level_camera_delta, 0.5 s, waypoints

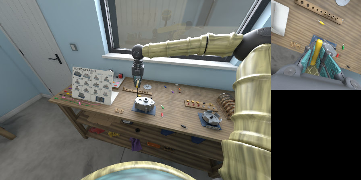R 17 389 569, -1 100 1, 99 1 -16, 15. Base. Camera 618, 0 62 78, 100 0 0

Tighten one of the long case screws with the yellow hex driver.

R500506499501494500485 B500500500
